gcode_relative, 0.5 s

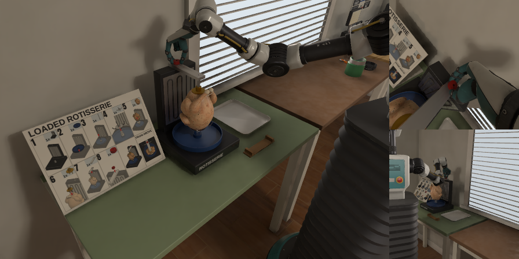R 506 -623 1175, 0 0 -100, 64 -77 0, 18, tips 10 32 123, 24 64 125, 7 66 125, -10 40 60, -21 40 54. Base. Camera 872 342 1609, -34 -73 -60, -91 41 1

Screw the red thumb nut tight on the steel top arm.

G91 G1 X1.2 Y-0.5 Z-0.3 A0.2 B-0.1 C-34.5 S2.4
M100 (thumb) 3.1 -3.7 1.7
M100 (index) 1.0 3.6 1.1
M100 (ring) -0.8 1.6 -2.5
M100 (little) -0.5 1.9 -3.6
